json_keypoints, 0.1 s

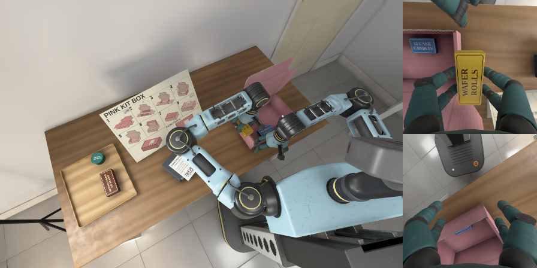R 279 29 133, 1 -1 -100, 23 97 -1, 95, tips 19 -56 131, 19 56 131, -19 56 132, -19 -56 131. L 396 125 163, 0 1 -100, -34 94 1, 38, tips 19 27 131, 19 -28 131, -19 -27 131, -19 27 131. Base. Camera 52 385 898, 41 -8 -91, -17 -99 1
{"right": {"points": [278.3, 29.5, 252.6, 266.1, -27.6, 132.9, 292.2, 84.8, 132.3], "thumb": [18.5, -55.7, 131.1], "index": [18.6, 56.0, 131.3], "middle": [-18.6, 55.8, 131.5], "ring": [-18.6, -55.7, 131.3]}, "left": {"points": [396.1, 124.5, 282.8, 385.9, 152.5, 163.0, 405.8, 97.8, 162.6], "thumb": [18.5, 26.7, 131.2], "index": [18.6, -27.7, 130.8], "middle": [-18.6, -27.5, 130.9], "ring": [-18.6, 27.0, 131.0]}, "base": [0.0, 0.0, 0.000]}

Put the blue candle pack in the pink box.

{"right": {"points": [262.8, 35.8, 243.2, 245.7, -19.8, 123.3, 279.6, 90.9, 123.0], "index": [18.6, 56.0, 131.2], "middle": [-18.6, 55.9, 131.4], "ring": [-18.6, -55.8, 131.3]}, "left": {"points": [439.9, 44.1, 272.2, 433.3, 64.5, 152.2, 447.9, 23.2, 152.3], "thumb": [18.5, 19.1, 129.4], "index": [18.6, -15.4, 128.1], "middle": [-18.6, -15.5, 128.3], "ring": [-18.6, 15.2, 128.3]}, "base": [0.0, -0.1, 0.000]}
